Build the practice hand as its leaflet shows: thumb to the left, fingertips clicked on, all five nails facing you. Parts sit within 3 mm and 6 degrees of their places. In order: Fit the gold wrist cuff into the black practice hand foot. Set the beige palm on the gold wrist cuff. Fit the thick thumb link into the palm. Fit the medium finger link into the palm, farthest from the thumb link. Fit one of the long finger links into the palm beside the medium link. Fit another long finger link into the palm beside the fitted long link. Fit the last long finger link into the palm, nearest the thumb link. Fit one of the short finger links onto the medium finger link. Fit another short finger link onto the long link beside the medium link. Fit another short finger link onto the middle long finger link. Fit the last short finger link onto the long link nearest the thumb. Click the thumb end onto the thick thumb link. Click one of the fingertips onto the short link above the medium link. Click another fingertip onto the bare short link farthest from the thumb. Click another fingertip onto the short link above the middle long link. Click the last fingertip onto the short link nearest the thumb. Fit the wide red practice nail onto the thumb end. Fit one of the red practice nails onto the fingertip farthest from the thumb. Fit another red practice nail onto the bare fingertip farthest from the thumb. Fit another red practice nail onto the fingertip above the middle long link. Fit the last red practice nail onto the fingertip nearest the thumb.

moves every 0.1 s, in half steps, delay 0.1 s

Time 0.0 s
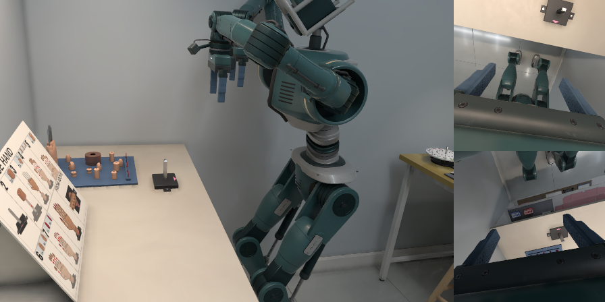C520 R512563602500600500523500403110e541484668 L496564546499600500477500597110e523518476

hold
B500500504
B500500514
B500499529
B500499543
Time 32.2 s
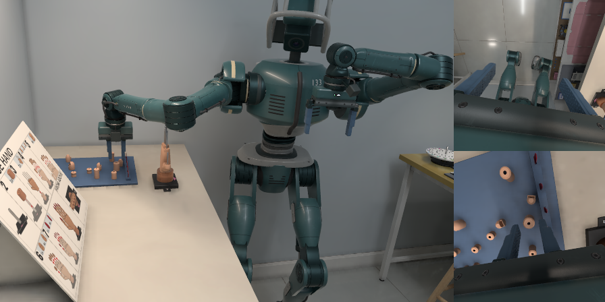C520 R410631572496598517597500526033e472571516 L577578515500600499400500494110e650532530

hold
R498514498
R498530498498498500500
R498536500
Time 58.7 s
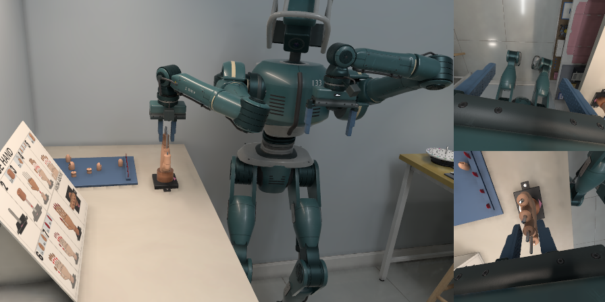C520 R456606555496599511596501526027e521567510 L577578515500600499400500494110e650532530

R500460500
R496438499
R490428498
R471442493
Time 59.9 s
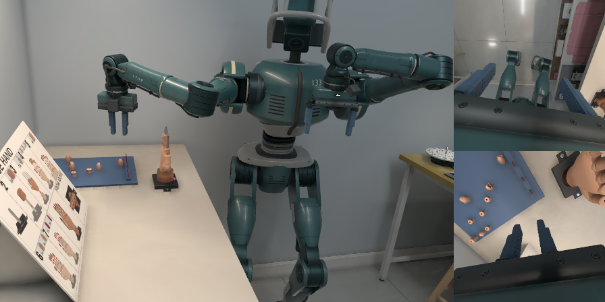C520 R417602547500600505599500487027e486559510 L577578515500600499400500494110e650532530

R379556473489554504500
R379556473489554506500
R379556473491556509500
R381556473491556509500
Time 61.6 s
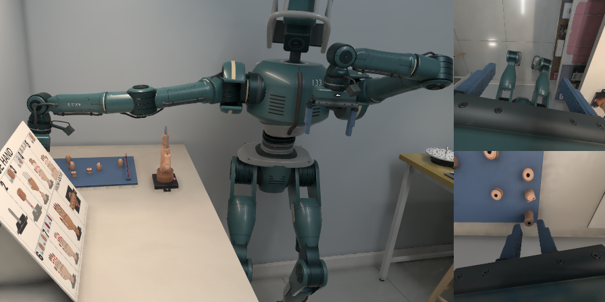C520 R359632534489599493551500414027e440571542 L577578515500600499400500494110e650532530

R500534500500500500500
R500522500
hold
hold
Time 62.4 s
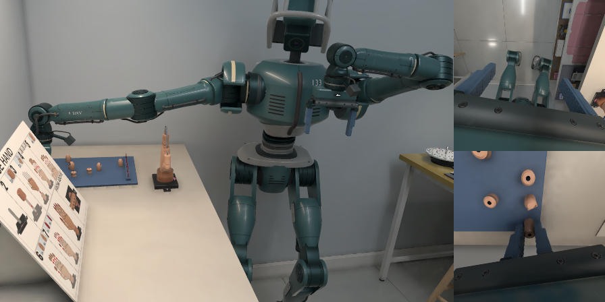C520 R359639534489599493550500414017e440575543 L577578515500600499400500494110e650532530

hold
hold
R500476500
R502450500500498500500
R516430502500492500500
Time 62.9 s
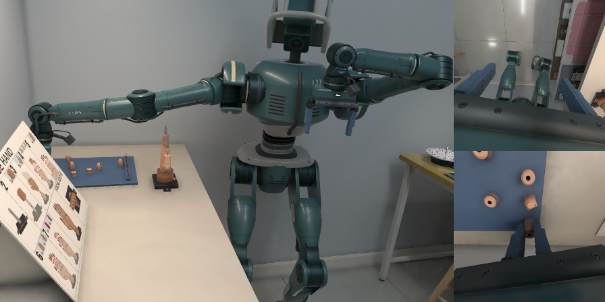C520 R359638534489599493550500414016e440574543 L577578515500600499400500494110e650532530

R536426506500486500500
R563434510500474500500
R587448513500462500500e572474424
R605452516500454498500
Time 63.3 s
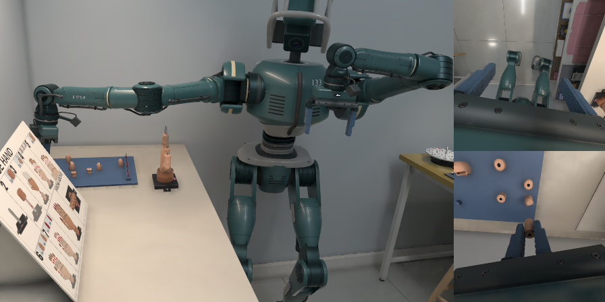C520 R366623535489599492560500420016e447565532 L577578515500600499400500494110e650532530

R614448520502450498500
R620444521502446498500
R624444521502444498500
R624446521503444496500
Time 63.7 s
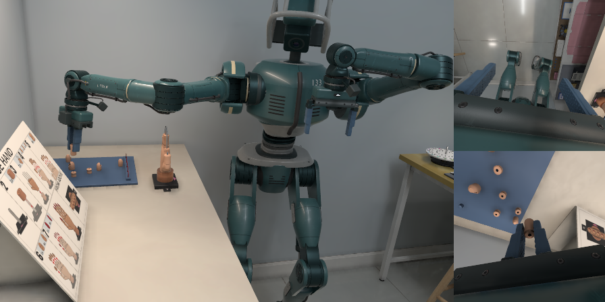C520 R389612539491599488584501446016e465559519 L577578515500600499400500494110e650532530

R622446521501446496500
R623444519500446498500e582456478
R624444521502446498500e589444486
R624444521502446498500e594436494
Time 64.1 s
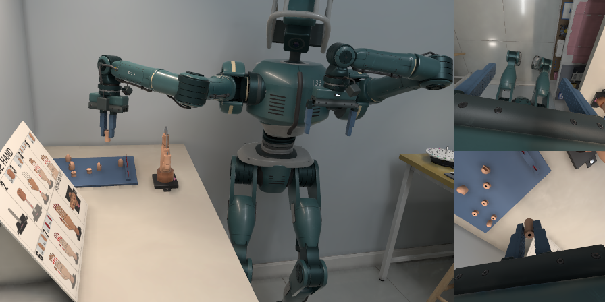C520 R415600543496599486598501482016e482552512 L577578515500600499400500494110e650532530

R622448521502448498500e598432505
R618458520502456498500e600448509
R614472520502468498500e597472511
R599486517503480496500
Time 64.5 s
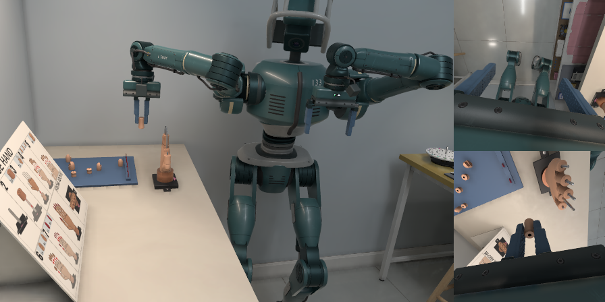C520 R441589547500599486598502518016e503539512 L577578515500600499400500494110e650532530

R575498514
R545504509
R520504503
R504502501500500500500
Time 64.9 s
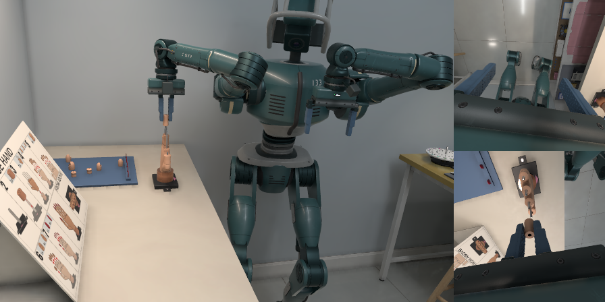C520 R457587550502599487596501526016e517538514 L577578515500600499400500494110e650532530

R500500500500500500500
hold
R500506500
R498516502
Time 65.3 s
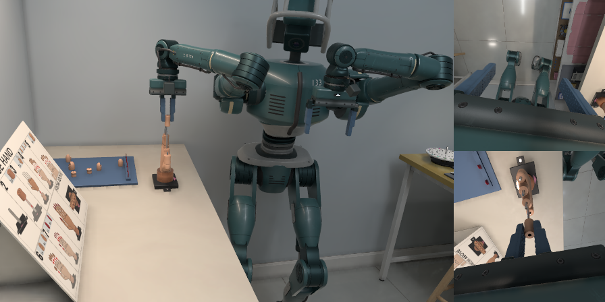C520 R458588550503599487596501526016e518538514 L577578515500600499400500494110e650532530

R498522502500500502500
R500522500
R500528500
R500542500
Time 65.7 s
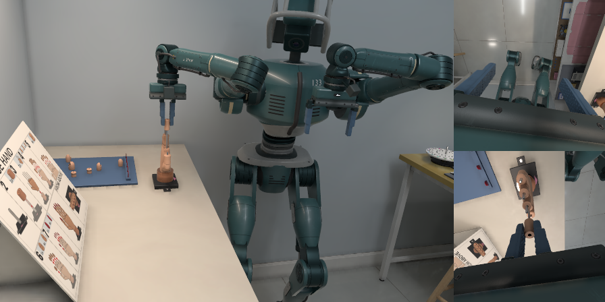C520 R457591550502599487596502526016e518540513 L577578515500600499400500494110e650532530

R500552500
R502554500
R500548500
R498534500
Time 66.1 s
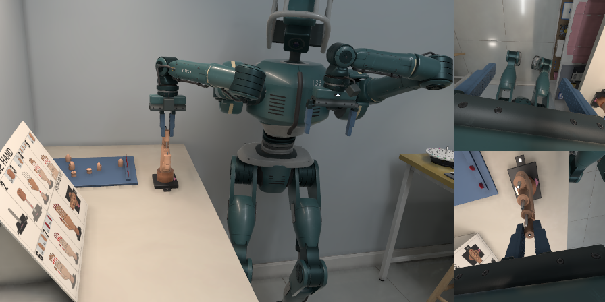C520 R458602550502599487596502527016e516546511 L577578515500600499400500494110e650532530

R498518498
R500508500
hold
hold
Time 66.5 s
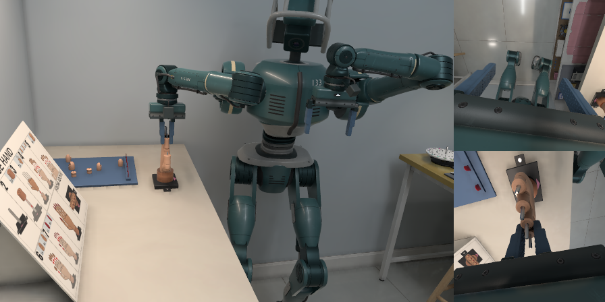C520 R457607550502599487596502526016e516549511 L577578515500600499400500494110e650532530

hold
hold
R500500500500500500510
hold
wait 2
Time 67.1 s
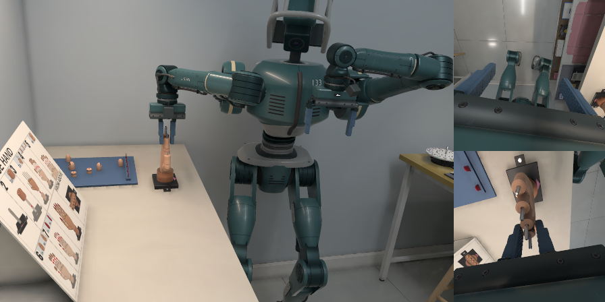C520 R457607550502599487596502526026e516549511 L577578515500600499400500494110e650532530

R500494500
R502470500
R500446500
R494432501e500454512
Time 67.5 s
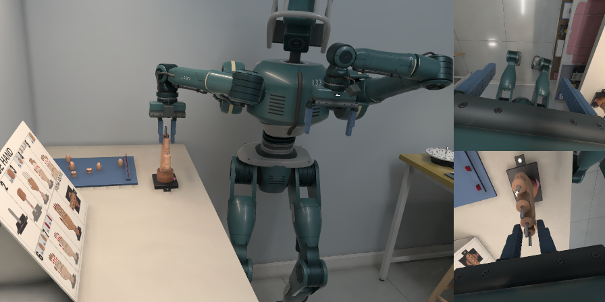C520 R457604550502599487596502526026e516548511 L577578515500600499400500494110e650532530

R479434503
R454460509
R427492513502500500500
R402524517510500502500
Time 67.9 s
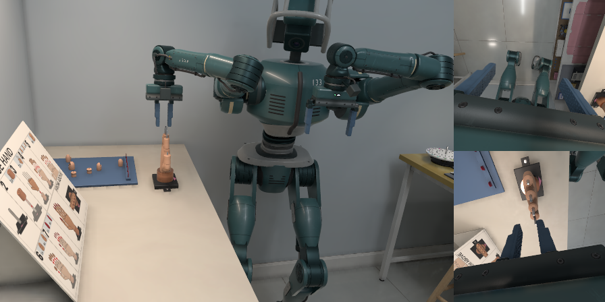C520 R453592551502599487596502526026e512539513 L577578515500600499400500494110e650532530

R388546519516500504500
R385564521521500505500
R387572521523500508500
R388576519525500508500
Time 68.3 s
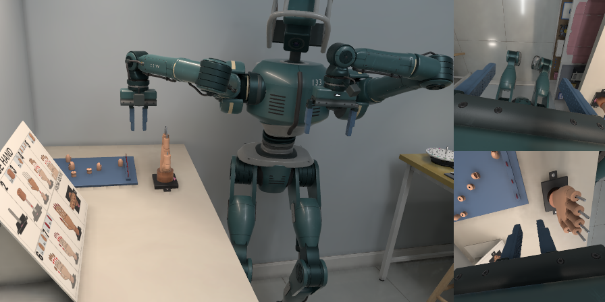C520 R431600555500600497596500527026e491545512 L577578515500600499400500494110e650532530

R390576519525500508500
R390576519525500510500
R392574520523500510500
R400570517521500507500
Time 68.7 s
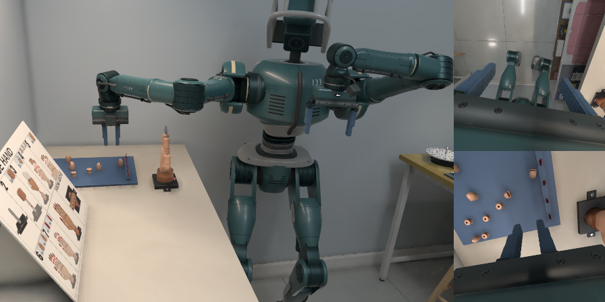C520 R407616559496599515596500527026e476559514 L577578515500600499400500494110e650532530

R415564515519500507500
R444552510513500506500
R473536504
R492518501
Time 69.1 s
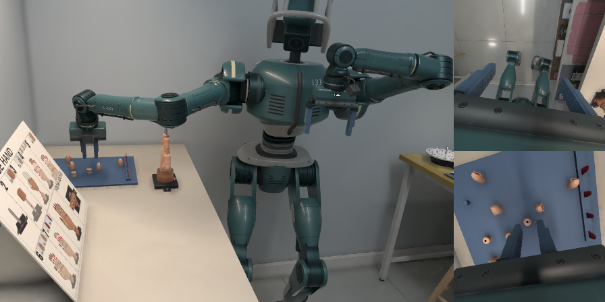C520 R390629563492596528596500527026e465571519 L577578515500600499400500494110e650532530

R498506500
hold
hold
R502522500
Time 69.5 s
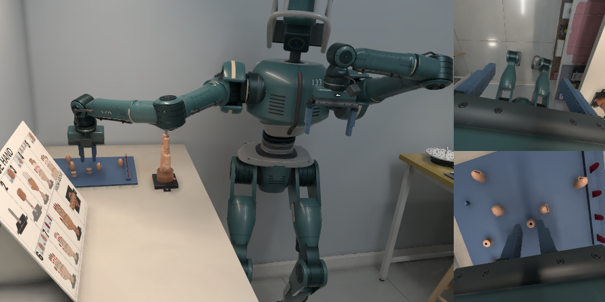C520 R389631563491595529596501527026e464572520 L577578515500600499400500494110e650532530

R502542500
R500550500
R500546500
R500528500
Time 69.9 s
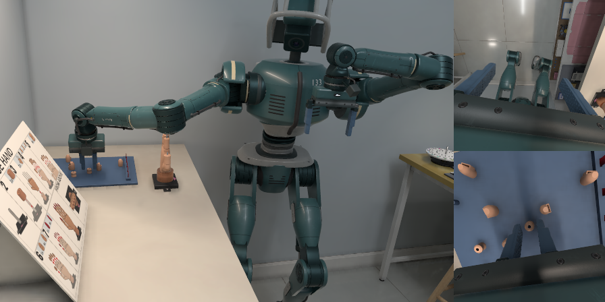C520 R389640563492595529596501527026e464575520 L577578515500600499400500494110e650532530

hold
hold
R500500500500500500482
hold
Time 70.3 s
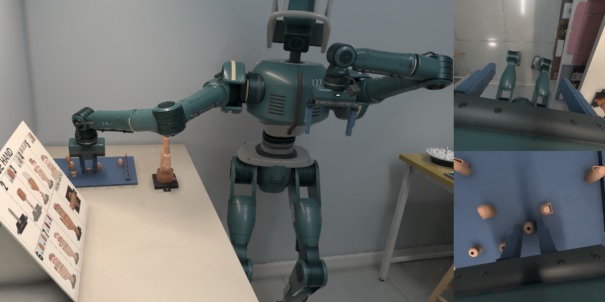C520 R389642563491595529596501527024e464577521 L577578515500600499400500494110e650532530

hold
hold
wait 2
R500476500
R502450500
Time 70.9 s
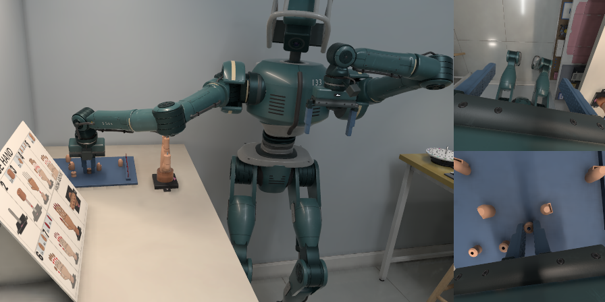C520 R389642563491595529596501527015e464577521 L577578515500600499400500494110e650532530

R514428500
R530420501
R560420503
R590424506
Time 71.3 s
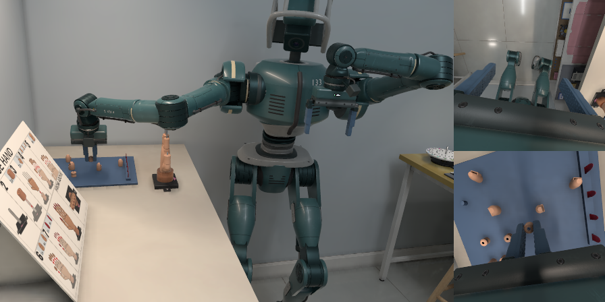C520 R392628563491595529596501527015e467570518 L577578515500600499400500494110e650532530

R604424506
R606424506
R606426506502500498500
R608426507
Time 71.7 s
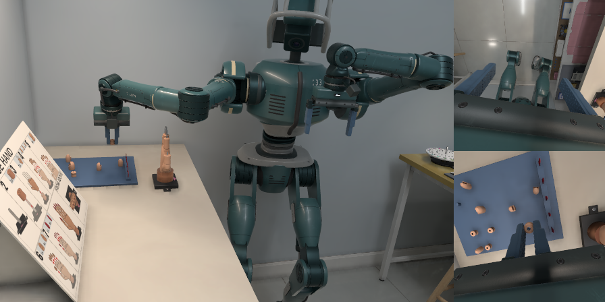C520 R412612564490595528596502527015e483562511 L577578515500600499400500494110e650532530

R608428507
R606436506
R602454506
R598472505
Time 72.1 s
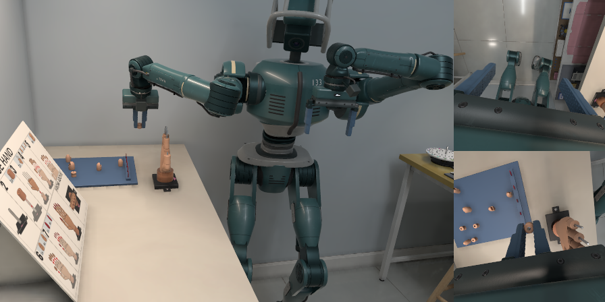C520 R435597565490595529596502527015e503556509 L577578515500600499400500494110e650532530

R580488504
R560500505
R532504503
hold
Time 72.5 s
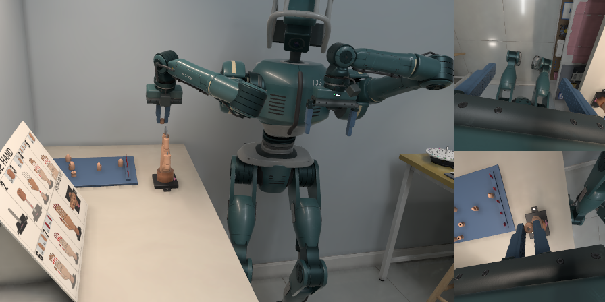C520 R452593566490595529596501527015e519557510 L577578515500600499400500494110e650532530

R500500500
hold
R500502500
R500508500
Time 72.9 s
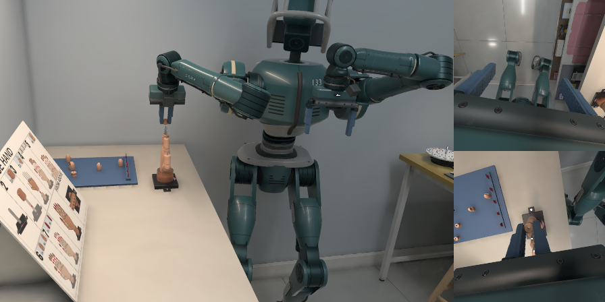C520 R454594566491595529596501527015e521557510 L577578515500600499400500494110e650532530

R500516500498500500500
R498520500
R498522500
R500526500
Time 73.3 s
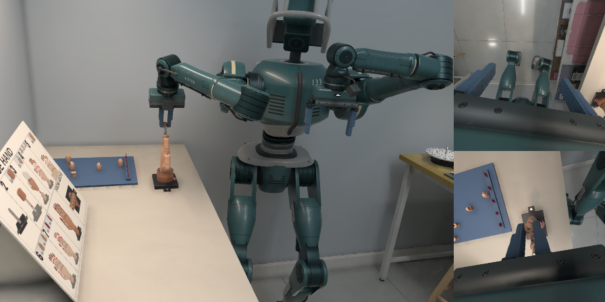C520 R453597566491595529596501527015e520559510 L577578515500600499400500494110e650532530

R500530500e504512501
R500528500
R500520498
R500510500
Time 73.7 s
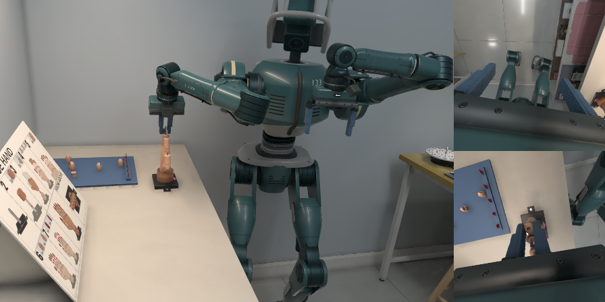C520 R453603566491595529596501527015e521562510 L577578515500600499400500494110e650532530

R500504500
hold
hold
R500500500500500500510
hold
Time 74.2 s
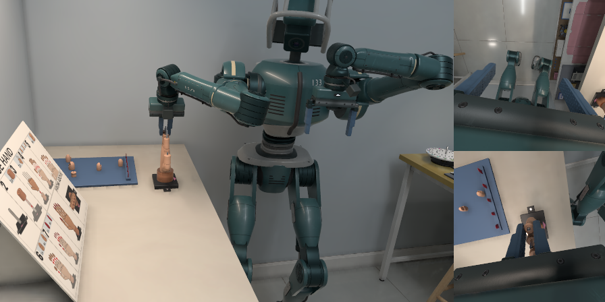C520 R453604566491595529596501527015e521563510 L577578515500600499400500494110e650532530

hold
hold
R500496500
R498474500
